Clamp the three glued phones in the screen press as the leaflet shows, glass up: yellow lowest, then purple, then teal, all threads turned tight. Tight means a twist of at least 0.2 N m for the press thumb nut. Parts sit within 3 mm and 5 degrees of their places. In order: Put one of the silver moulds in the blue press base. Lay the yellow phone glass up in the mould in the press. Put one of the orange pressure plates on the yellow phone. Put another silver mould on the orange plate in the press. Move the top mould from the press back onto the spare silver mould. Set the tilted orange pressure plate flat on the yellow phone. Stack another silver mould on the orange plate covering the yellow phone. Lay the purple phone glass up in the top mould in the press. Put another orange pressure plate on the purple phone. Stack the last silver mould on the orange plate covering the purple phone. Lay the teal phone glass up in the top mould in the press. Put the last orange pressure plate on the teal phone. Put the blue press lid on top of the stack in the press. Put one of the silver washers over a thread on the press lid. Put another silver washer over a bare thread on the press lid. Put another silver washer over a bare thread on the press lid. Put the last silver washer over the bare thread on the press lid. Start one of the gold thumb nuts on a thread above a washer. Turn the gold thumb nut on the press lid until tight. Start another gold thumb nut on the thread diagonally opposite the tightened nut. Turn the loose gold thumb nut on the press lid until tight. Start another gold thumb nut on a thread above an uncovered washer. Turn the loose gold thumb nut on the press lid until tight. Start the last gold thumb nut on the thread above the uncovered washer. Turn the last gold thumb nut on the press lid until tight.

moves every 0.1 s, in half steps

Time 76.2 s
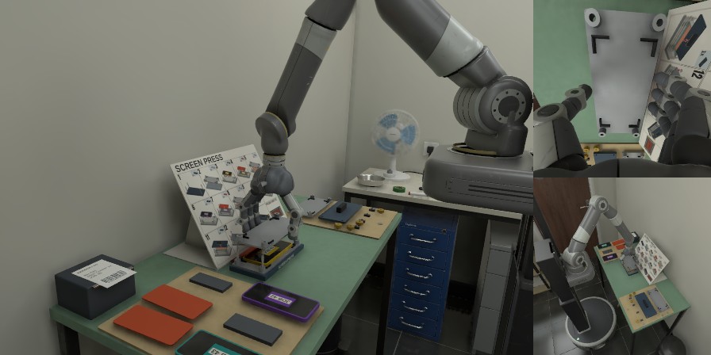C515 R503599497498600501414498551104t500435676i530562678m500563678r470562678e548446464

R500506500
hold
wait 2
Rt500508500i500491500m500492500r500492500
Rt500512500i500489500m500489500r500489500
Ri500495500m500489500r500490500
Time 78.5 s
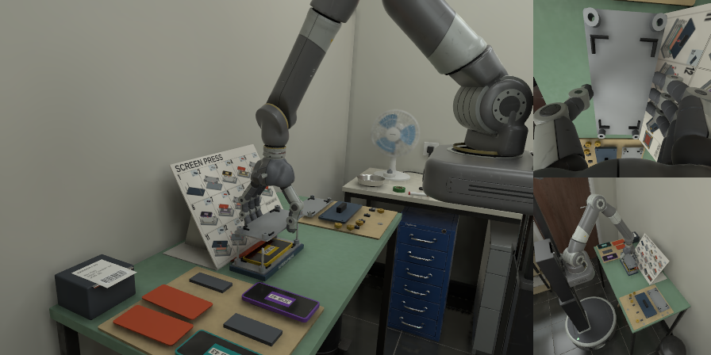C515 R504594496498600501414498551093t500440676i530556678m500556678r470555678e551443463

hold
hold
hold
hold
hold
R505494509
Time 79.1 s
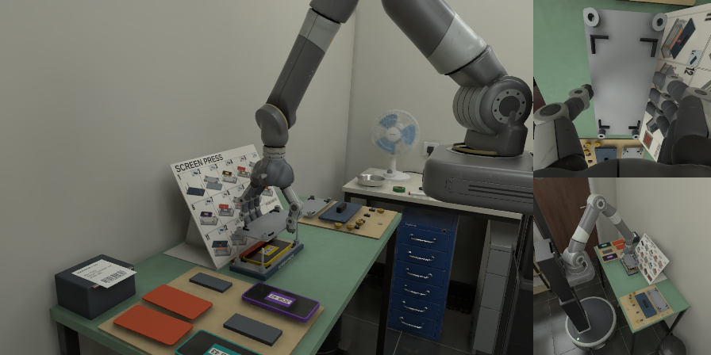C515 R503594496498600501414498551093t500440676i530556678m500556678r470555678e551443463

R509492523
R513494536
R517496544
R519496550
R522498553
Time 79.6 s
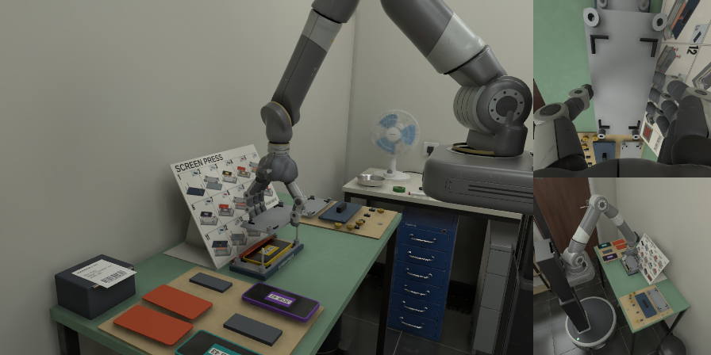C515 R507592506498600501414498551093t500440676i530556678m500556678r470555678e552442469

R522498555
R522498553
R522498553
R522498553
R520498554
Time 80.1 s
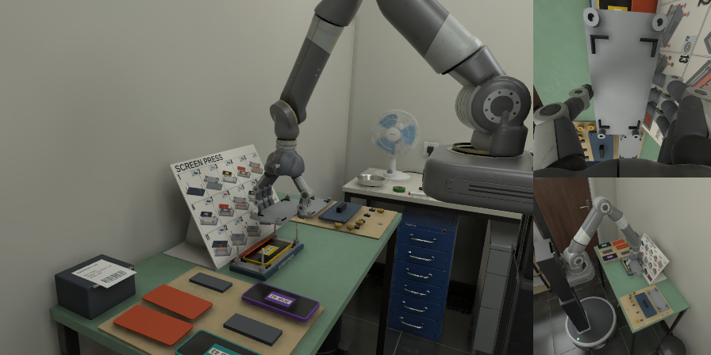C515 R513592521498600501414498551093t500440676i530556678m500556678r470555678e554443479

R520498554e502506528
R520498554e502508528
R522498553e507506531
R522498555e507506533
R520498556e507508533
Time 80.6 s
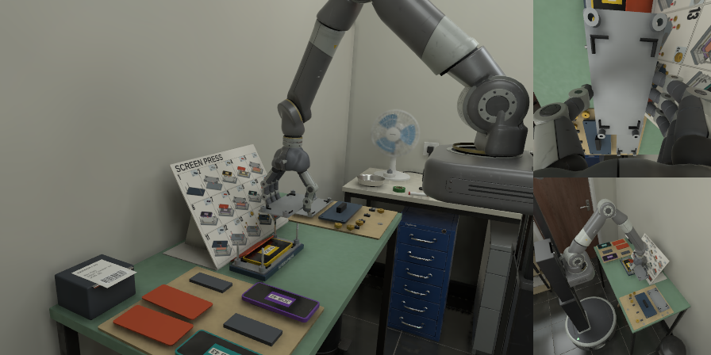C515 R519592537498600501414498551093t500440676i530556678m500556678r470555678e555444488

R520500554e507510531
R522500551500500500500e507510531
R522498553e507508531
R522498553
R520498554
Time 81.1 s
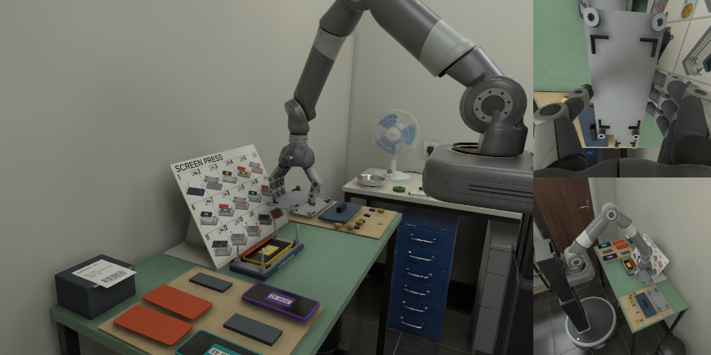C515 R525593552498600501414498551093t500440676i530556678m500556678r470555678e557447497

R520498554
R522498553500500500500
R522498553
R522498553
R520498554
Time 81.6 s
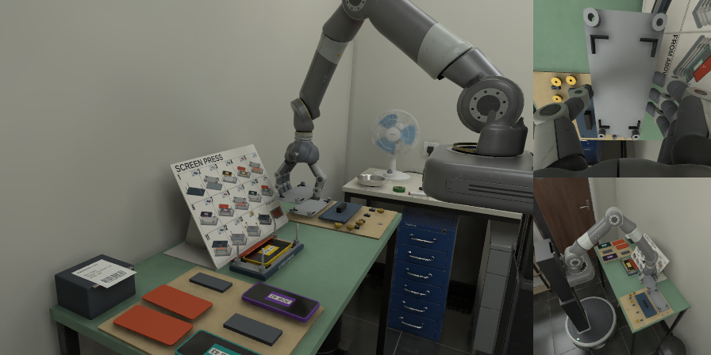C515 R531593567498600500414498551093t500440676i530556678m500556678r470555678e560450506

R520498554
R522500551
R522500553
R520502554
R520506554
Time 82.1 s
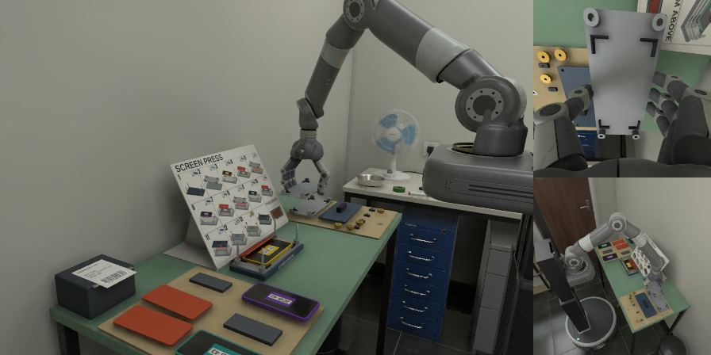C515 R537593582498600500414498550093t500440676i530556678m500556678r470555678e563455515

R520508552
R520510552
R519514550
R519522548500498500500
R519528544e503540532
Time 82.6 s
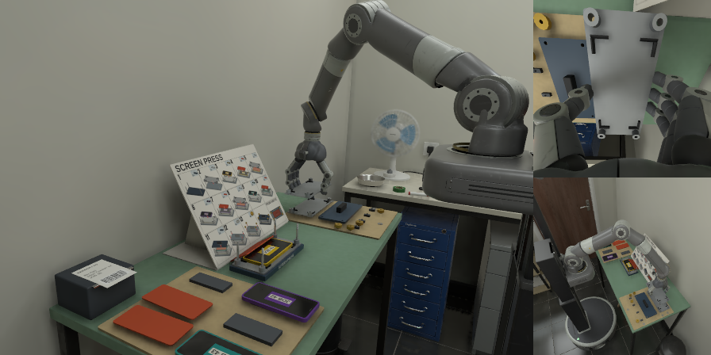C515 R542597596499600500413499550093t500440676i530556678m500556678r470555678e566463525

R515536536
R510542527
R504540516
R503534508
R502526502
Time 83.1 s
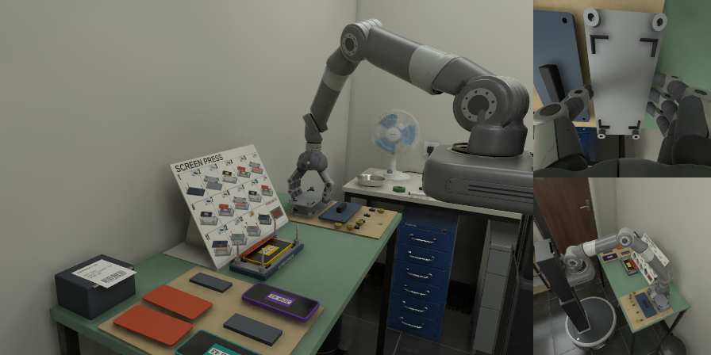C515 R544608603499600500413499550093t500440676i530556678m500556678r470555678e566474531

R500520498
R500514498
R500508500
R500502500
R500500500
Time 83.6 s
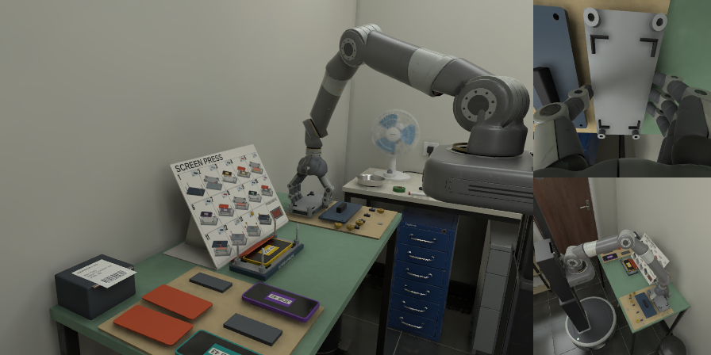C515 R545612603498600500413499550093t500440676i530556678m500556678r470555678e565476532

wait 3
R500500500t500510500i500494500m500495500r500495500
Rt500499500i500499500m500499500r500499500
Rt500499500i500502500m500502500r500502500
Rt500498500i500503500m500503500r500503500
Rt500498500i500504500m500504500r500504500
hold
hold
Rt500499500
R500498498t500501500i500501500m500501500r500501500
hold
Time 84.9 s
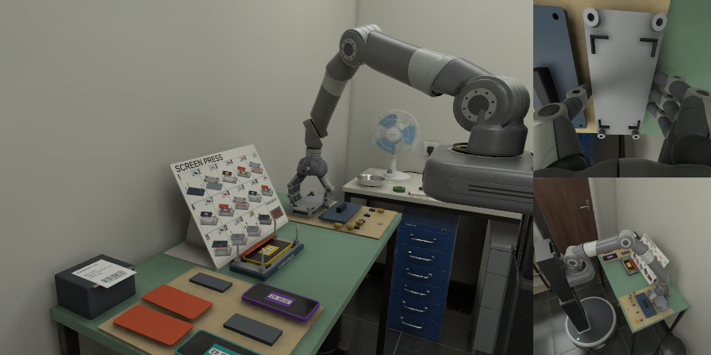C515 R545612603498600500413498550101t500436676i530560678m500560678r470560678e565476532

R500492500
R500486500
R500476500
R500464500
R500454500
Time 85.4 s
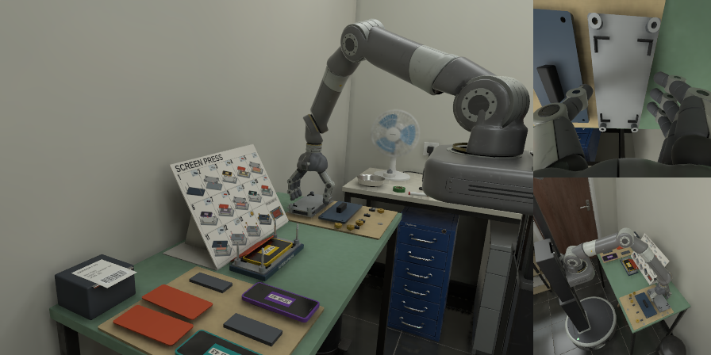C515 R544607603498600500413498550101t500437676i530560678m500560678r470560678e566472531

R500448500
R500458500
R502480500
hold
hold
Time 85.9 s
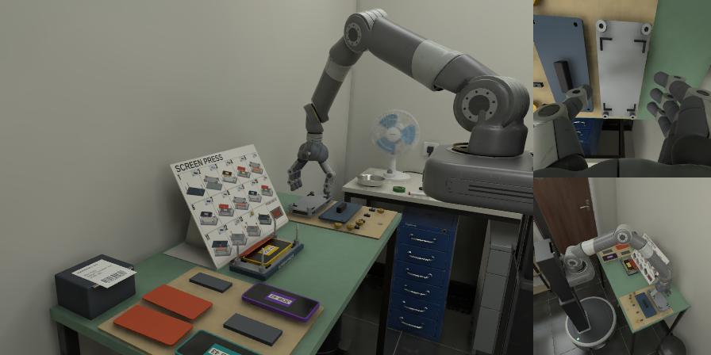C515 R545599603498600500413498550101t500437676i530560678m500560678r470560678e567467529

hold
hold
R497480492t500492500i500508500m500508500r500509500
R493460481t500491500i500510500m500510500r500510500
R483458452
